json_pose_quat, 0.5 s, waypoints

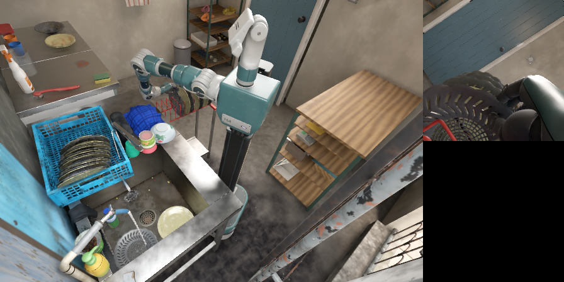R -238 -563 300, -51 38 -77, -83 -1 55, 0, tips 17 60 118, 20 75 125, 4 73 125, -13 69 121, -27 78 110. Base. Camera 771 194 1251, -61 -26 -75, -48 87 9
{"arm": {"position": [-0.238, -0.563, 0.300], "rotation": [0.069, 0.627, -0.701, -0.333], "gripper": 0.000, "thumb": [0.017, 0.060, 0.118], "index": [0.020, 0.075, 0.125], "middle": [0.004, 0.073, 0.125], "ring": [-0.013, 0.069, 0.121], "little": [-0.027, 0.078, 0.110]}, "base": [0.000, 0.000, 0.000]}

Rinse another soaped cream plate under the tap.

{"arm": {"gripper": 0.056, "thumb": [0.016, 0.016, 0.125], "index": [0.021, 0.090, 0.125], "middle": [0.004, 0.090, 0.125], "ring": [-0.013, 0.085, 0.121], "little": [-0.027, 0.094, 0.108]}, "base": [0.000, 0.000, 0.001]}
